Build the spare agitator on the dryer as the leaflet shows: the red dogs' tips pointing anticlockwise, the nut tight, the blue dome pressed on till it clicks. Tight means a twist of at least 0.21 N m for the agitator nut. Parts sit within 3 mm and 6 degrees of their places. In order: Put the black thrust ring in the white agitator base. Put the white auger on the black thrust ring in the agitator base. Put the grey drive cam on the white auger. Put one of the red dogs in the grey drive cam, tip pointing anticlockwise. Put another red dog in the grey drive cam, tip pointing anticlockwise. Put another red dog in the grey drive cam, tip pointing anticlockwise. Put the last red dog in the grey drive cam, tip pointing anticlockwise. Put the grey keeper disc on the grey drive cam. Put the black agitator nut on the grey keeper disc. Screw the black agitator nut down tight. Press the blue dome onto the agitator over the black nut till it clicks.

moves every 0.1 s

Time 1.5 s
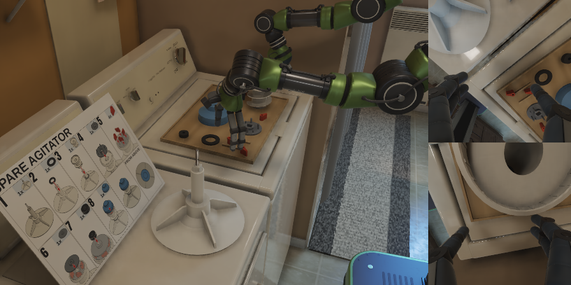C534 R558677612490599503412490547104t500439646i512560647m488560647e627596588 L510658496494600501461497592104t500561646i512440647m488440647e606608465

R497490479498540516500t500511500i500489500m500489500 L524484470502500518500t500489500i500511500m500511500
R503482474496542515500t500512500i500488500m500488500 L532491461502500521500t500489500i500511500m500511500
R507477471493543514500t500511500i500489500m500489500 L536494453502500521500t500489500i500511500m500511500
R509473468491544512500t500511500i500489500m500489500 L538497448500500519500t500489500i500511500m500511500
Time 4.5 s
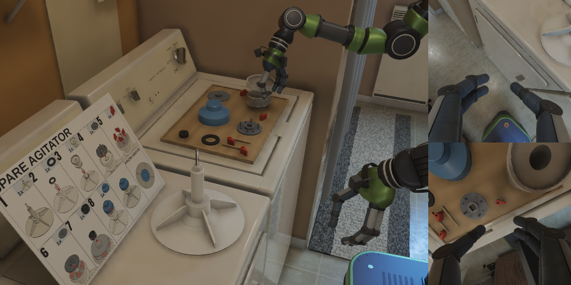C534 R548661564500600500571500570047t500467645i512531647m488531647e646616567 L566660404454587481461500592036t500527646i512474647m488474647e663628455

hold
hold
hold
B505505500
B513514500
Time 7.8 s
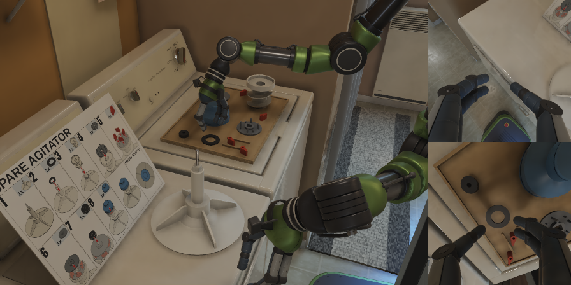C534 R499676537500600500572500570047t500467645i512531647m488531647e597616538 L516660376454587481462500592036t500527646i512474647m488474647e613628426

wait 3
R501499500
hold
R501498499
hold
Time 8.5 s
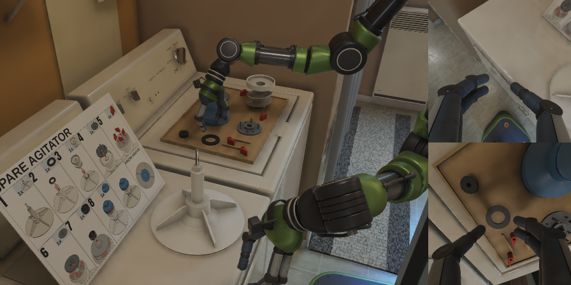C534 R499676536500600500572500570047t500467645i512531647m488531647e597616538 L516660376454587481462500592036t500527646i512474647m488474647e613628426

hold
hold
R500508499
R499516499500499501500
R499523498
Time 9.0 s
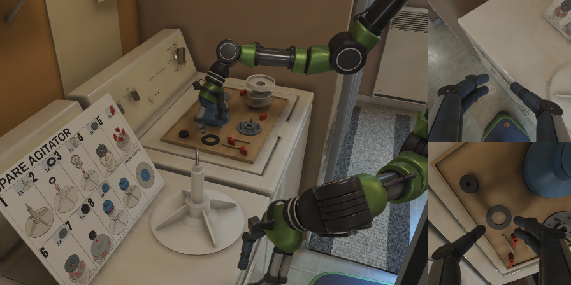C534 R498678536500600500571500570047t500467645i512531647m488531647e597616538 L516660376454587481462500592036t500527646i512474647m488474647e613628426

R499525499
R500522500
R501517500
R501510500
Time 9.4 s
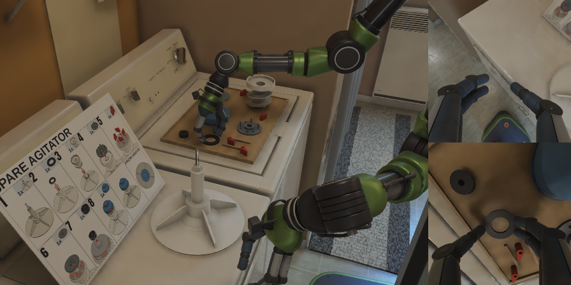C534 R498686536500600500571500570047t500467645i512531647m488531647e595615538 L516660376454587481462500592036t500527646i512474647m488474647e613628426

hold
hold
R502502501
hold
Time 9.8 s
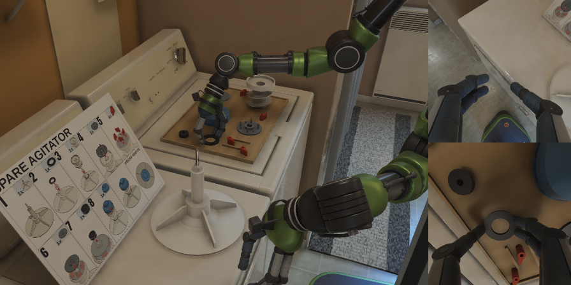C534 R497687536499600500571500570048t500467645i512532647m488532646e595615538 L516660376454587481462500592036t500527646i512474647m488474647e613628426

hold
Ri500495500m500496500
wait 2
R502502500i500496500m500496500
Rt500503500i500498500m500499501
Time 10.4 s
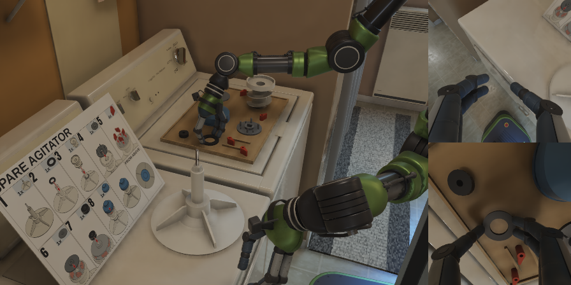C534 R497687536499600500571500570046t500466645i512529647m488529646e595615538 L516660376454587481462500592036t500527646i512474647m488474647e613628426

Rt500509498i500494498m500495499
Rt500515496i500490497m500490498
Rt500516496i500487497m500488497
hold
Rm500489498
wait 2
R502492500
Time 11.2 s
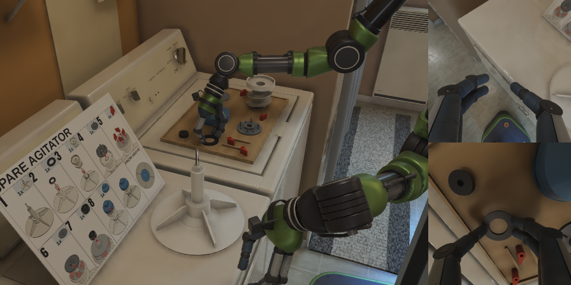C534 R497687536499600500571500570040t500470644i512527646m488528646e595615538 L516660376454587481462500592036t500527646i512474647m488474647e613628426

R503482501499501500500
R503470508500505502500
R505464517501510504500
R506465526501515506500
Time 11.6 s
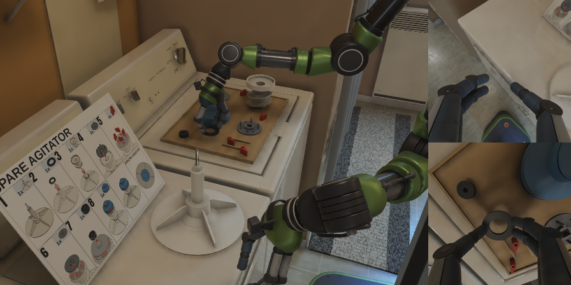C534 R498677539497600501576502565040t500470644i512527646m488528646e599617538 L516660376454587481462500592036t500527646i512474647m488474647e613628426

R507469532501518506500
R507473537500521505500
R506476538500522503500
R505479540499522502500
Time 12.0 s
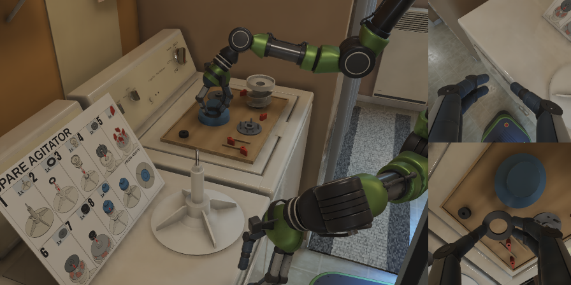C534 R500668551491600502589507544040t500470644i512527646m488528646e605620540 L516660376454587481462500592036t500527646i512474647m488474647e613628426

R504482540499522500500
R504486540498522498500
R503489539498521496500 L501499500
R502492535498518495500
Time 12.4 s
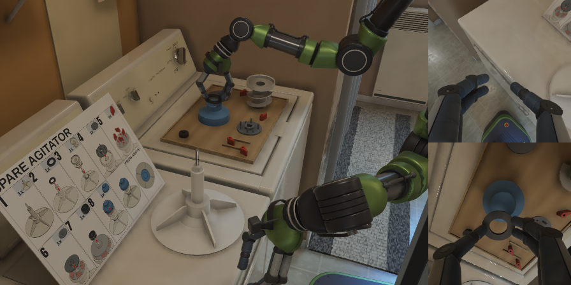C534 R501664565495600501598505520040t500470644i512527646m488528646e605620543 L516660376454587481462500592036t500527646i512474647m488474647e613628426

R502495530498514495500
R502500521499510496500
R501504513499506497500
hold
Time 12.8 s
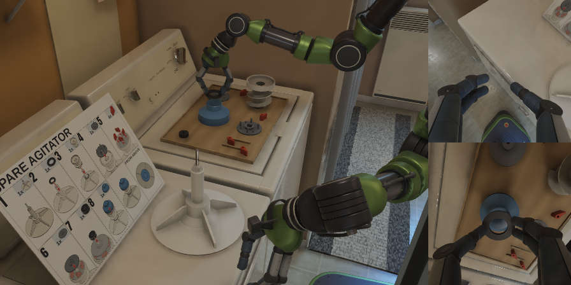C534 R501664572500600500600500508040t500470644i512527646m488528646e601618546 L516660376454587481462500592036t500527646i512474647m488474647e612628426

R502502502
hold
hold
hold
R501504500
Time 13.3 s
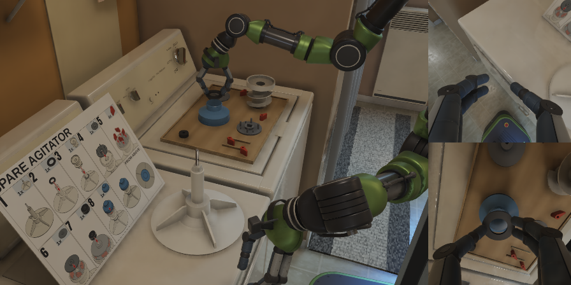C534 R502664572500600500600500508040t500470644i512527646m488528646e601618547 L516660376454587481462500592036t500527646i512474647m488474647e612628426

R501509499499500499500
R501513499
R500513499
R501513499499500500500
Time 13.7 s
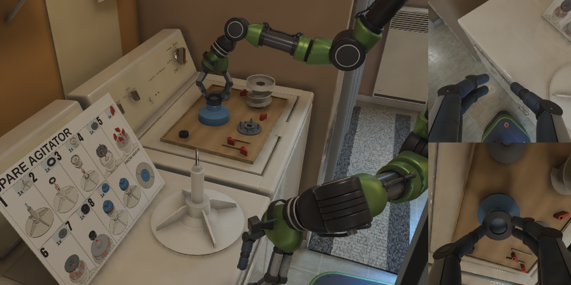C534 R501668572501600499600499508040t500470644i512527646m488528646e601617547 L516660376454587481462500592036t500527646i512474647m488474647e612628426

R501511500
R501507500
hold
R501500500
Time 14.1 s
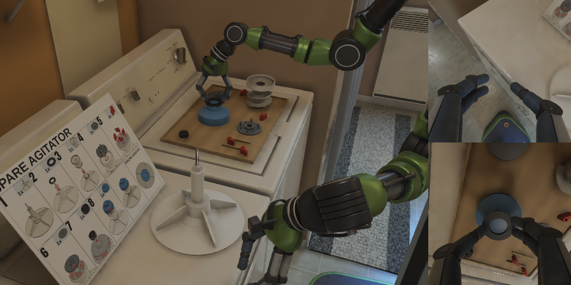C534 R501671572501600498600499508040t500470644i512527646m488528646e601617547 L516660376454587481462500592036t500527646i512474647m488474647e612628426

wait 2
R501497500t500511498i500491498m500491498
R501495500t500501500i500501500m500501500
Rt500489501i500513500m500512500
Rt500484501i500517500m500516500
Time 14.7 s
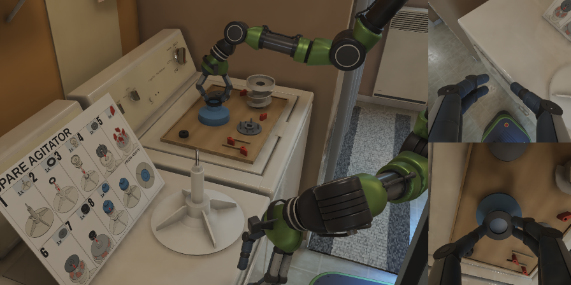C534 R501670572501600498600499508043t500469645i512529647m488530646e601617547 L516660376454587481462500592036t500527646i512474647m488474647e612628426

Rm500515500
Rm500508500
hold
hold
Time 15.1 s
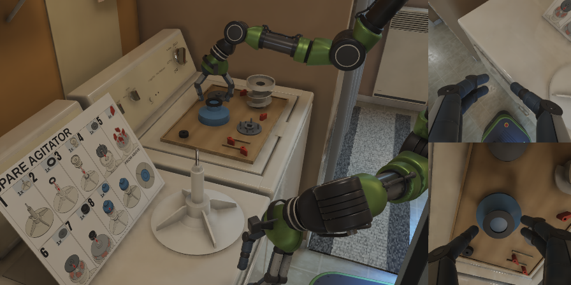C534 R501670572501600498600499508072t500455646i512544646m488544647e601617547 L516660376454587481462500592036t500527646i512474647m488474647e612628426

R501499500505498500500
R501500499511496501500
R501501498516494502500
R501502497519492502500
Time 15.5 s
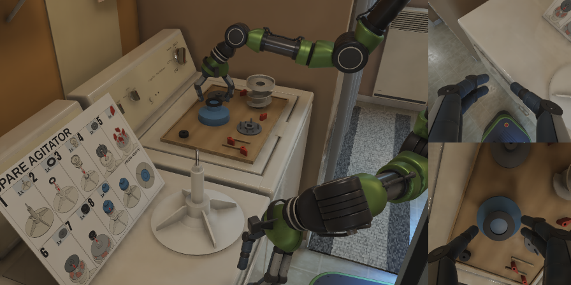C534 R501671572500599511599499513072t500455646i512544646m488544647e602618545 L516660376454587481462500592036t500527646i512474647m488474647e612628426

R500501498521491502500
R500502497522491502500
R501503498522491503500
R501502498522491503500
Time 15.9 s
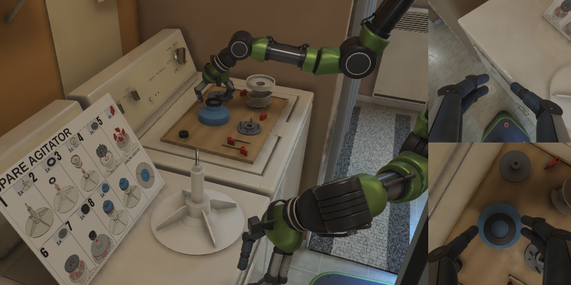C534 R501672572495593536597497523072t500455646i512544646m488544647e606620540 L516660376454587481462500592036t500527646i512474647m488474647e612628426

R501503498522491503500
R500502498522491502500
R501503498521492502500
R500502498519493502500
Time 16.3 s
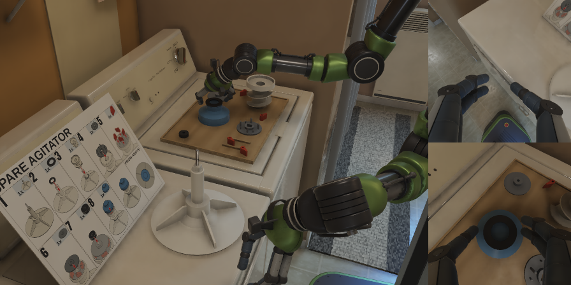C534 R501672571488580558595492531072t500455646i512544646m488544647e610622536 L516660376454587481462500592036t500527646i512474647m488474647e612628426

R501502498516494502500
R501502499513495502500
R501501500508496501500
R501500500504498501500
